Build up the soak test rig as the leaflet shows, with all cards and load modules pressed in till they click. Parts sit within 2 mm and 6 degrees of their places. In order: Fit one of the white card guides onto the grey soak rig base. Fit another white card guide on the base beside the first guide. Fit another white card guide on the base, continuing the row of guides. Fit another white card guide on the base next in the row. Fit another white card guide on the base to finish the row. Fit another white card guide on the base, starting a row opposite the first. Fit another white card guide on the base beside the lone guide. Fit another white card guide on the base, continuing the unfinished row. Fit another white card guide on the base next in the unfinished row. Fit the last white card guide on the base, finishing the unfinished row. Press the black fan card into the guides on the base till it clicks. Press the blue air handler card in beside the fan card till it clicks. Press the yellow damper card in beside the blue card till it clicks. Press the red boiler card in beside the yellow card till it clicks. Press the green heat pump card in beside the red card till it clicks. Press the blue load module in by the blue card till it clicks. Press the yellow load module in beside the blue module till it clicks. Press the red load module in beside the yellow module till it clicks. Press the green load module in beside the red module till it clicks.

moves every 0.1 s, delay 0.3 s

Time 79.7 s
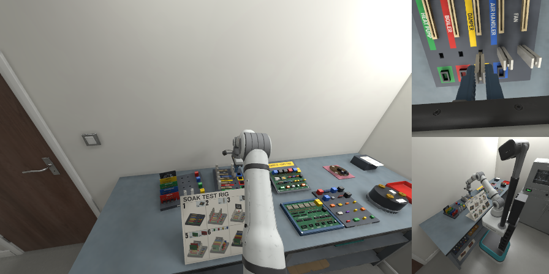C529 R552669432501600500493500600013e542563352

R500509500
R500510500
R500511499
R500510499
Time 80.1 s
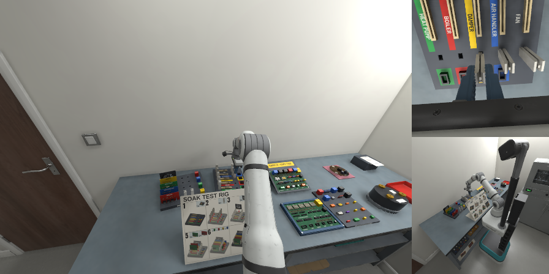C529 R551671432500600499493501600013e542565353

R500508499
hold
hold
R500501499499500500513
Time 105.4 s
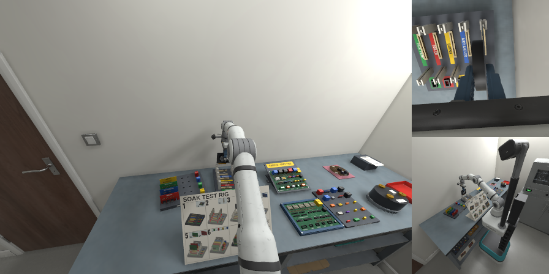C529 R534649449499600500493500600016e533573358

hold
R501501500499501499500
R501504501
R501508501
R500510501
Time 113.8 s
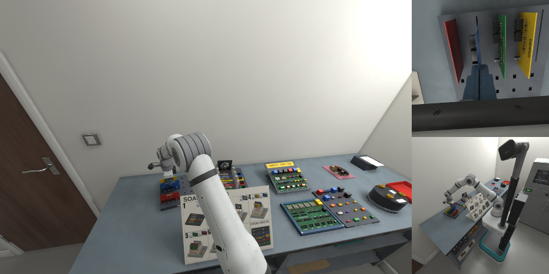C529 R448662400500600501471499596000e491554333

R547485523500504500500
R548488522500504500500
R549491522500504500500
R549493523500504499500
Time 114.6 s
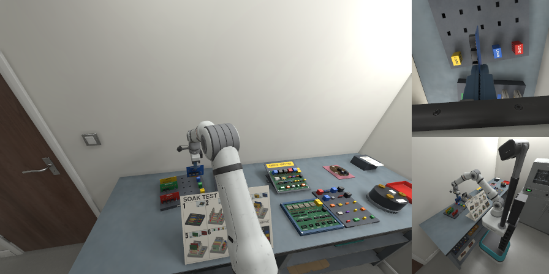C529 R488648419500600500481500598000e513550339

R549499523500504499500
R549500522500503499500
R549501522500503500500
R547504522500503500500
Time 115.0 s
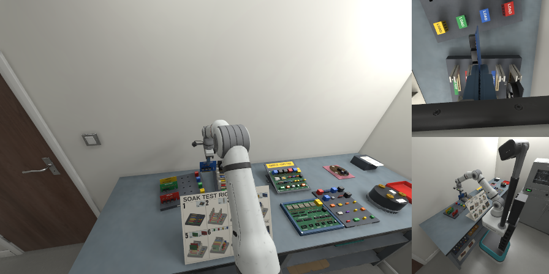C529 R506647427499600500486500599000e521552343

R543508520500503500500
R531511514
R519511508
R508507503501501499500
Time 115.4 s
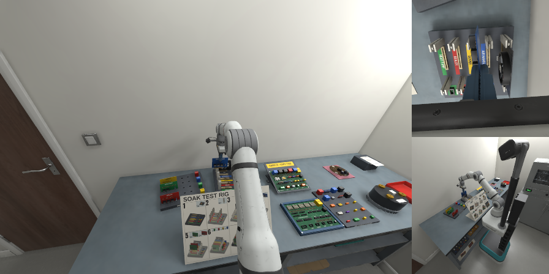C529 R527648437500600500491500600000e530559349

hold
R500499500500500500500
hold
hold
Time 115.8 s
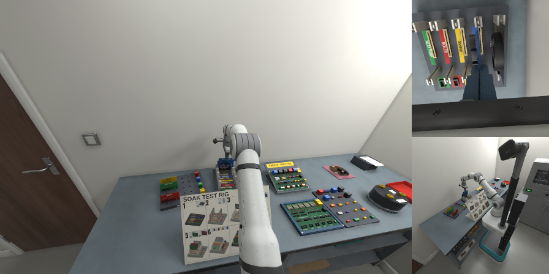C529 R536652441500600500493500600000e534565353

R500502499
R499504499499500500500
R499507500
R500510501
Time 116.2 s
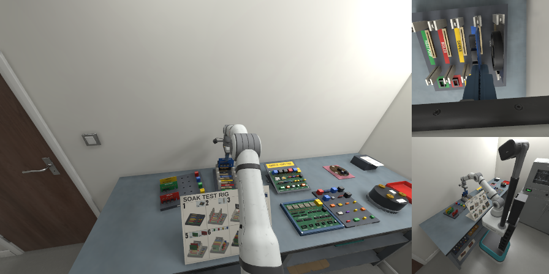C529 R536652441500600500493500600000e534565353

R500516500
R500522499
R500525500
R500523500
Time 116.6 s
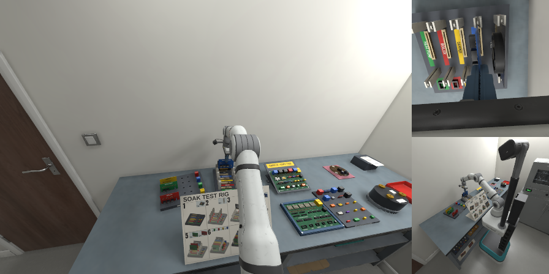C529 R536656442500600499493501600000e534567354

R500517500
R500512499
R500509500
R500510499
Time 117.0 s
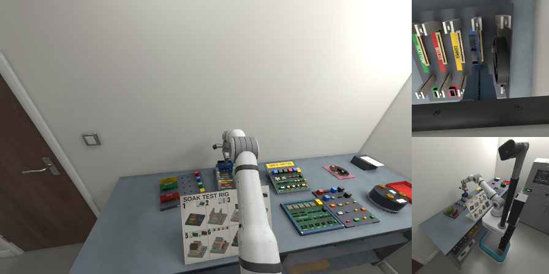C529 R536665441500600499493501600000e534570356

R500514499
R500517499
R500516500
hold
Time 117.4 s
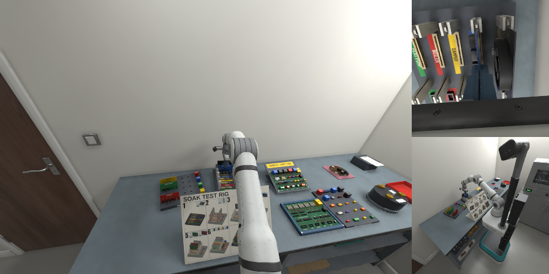C529 R536668442500600500493500600000e534572358

hold
R500505499
R500500499
R500498499
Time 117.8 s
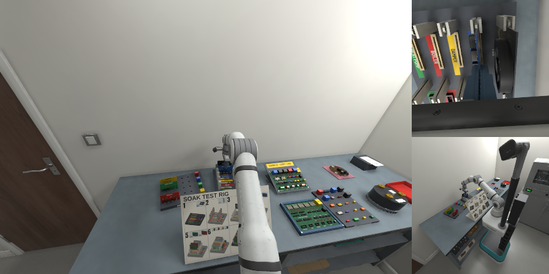C529 R536669442499600500493500600000e535573358

hold
hold
R500498499500500500516
hold
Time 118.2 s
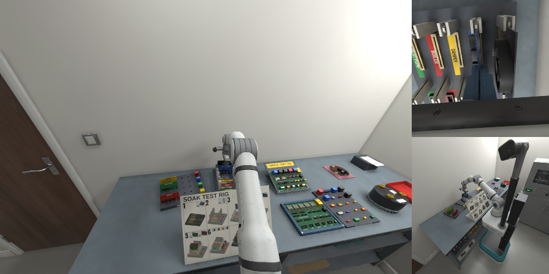C529 R536669441500600499493501600000e535572357

hold
hold
hold
hold
R500493500
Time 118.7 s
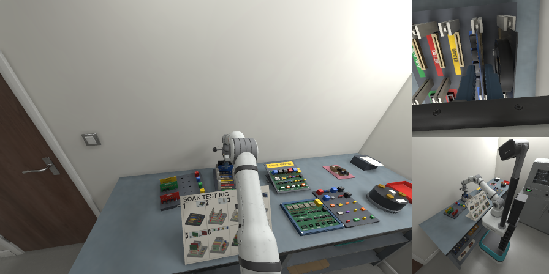C529 R536669441500600499493501600017e534572357

R500482500
R493476498
R481479495500499500500
R466486492
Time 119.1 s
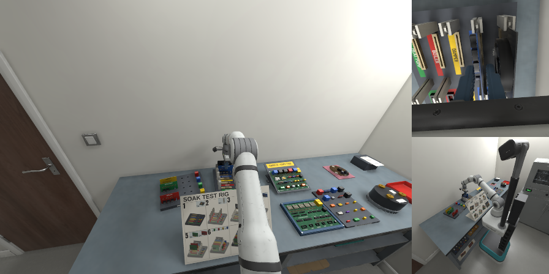C529 R536668441500600499493501600017e534571357

R454490490500498500500
R447493488500496500500
R445495487500496500500
R445498488500496500500
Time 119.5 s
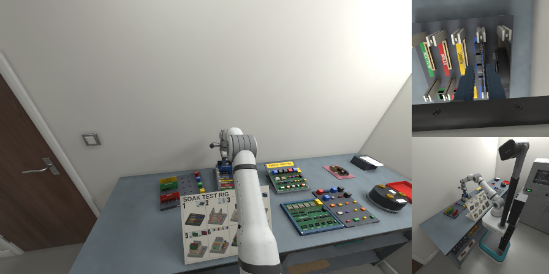C529 R529660440500600499492501600017e531566354

R446499488500496500500
R445500488500496500500
R445501487500496500500
R445502487500496501500
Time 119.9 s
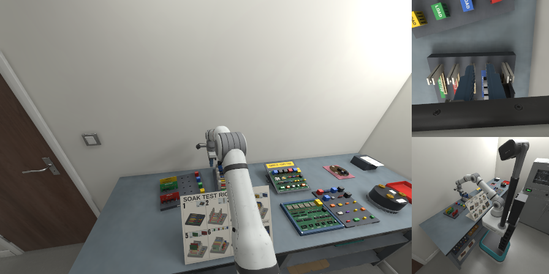C529 R506658435500600499487501599017e520562350

R446502488500496501500
R446503488500496500500
R446505488500496500500
R446507488500496501500
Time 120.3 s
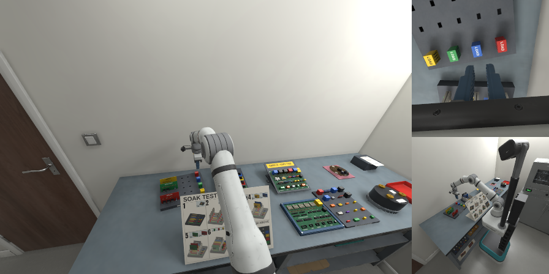C529 R483658429500600500481500598017e508563348

R446507488500496501500
R448510488500496500500
R450513488500497500500
R459515490500498500500
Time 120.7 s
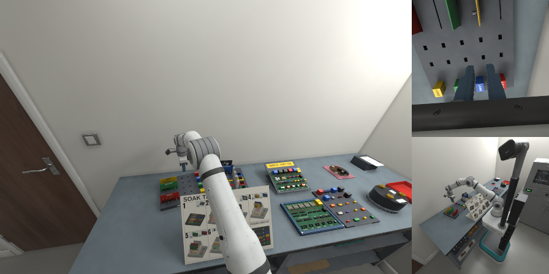C529 R461660424500600500475500597017e497566346

R473515494
R487511497500499501500
R495506499
hold
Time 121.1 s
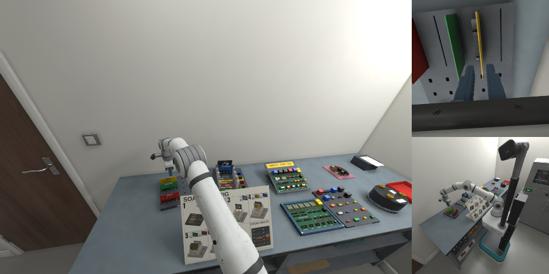C529 R440665420501600500471500596017e486574345

hold
hold
R501507499501500500500
R501515499502500500500
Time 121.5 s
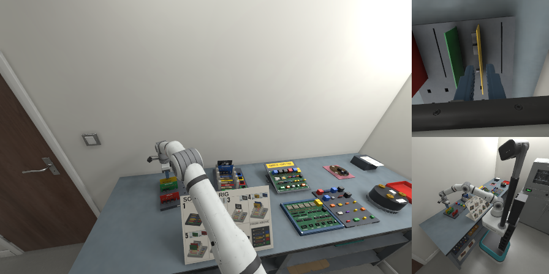C529 R436669419500600500470500595017e483577346

R500519499
R500517500
R500511500
R500505500
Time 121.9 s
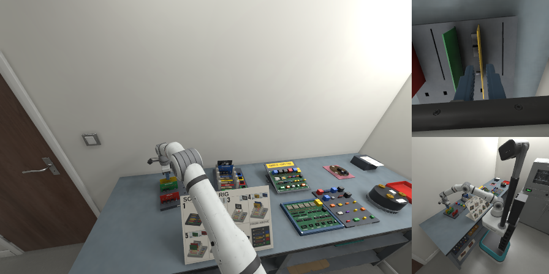C529 R437674419500600501470499595017e483578346

R500501500
hold
R500500500500500500484
hold
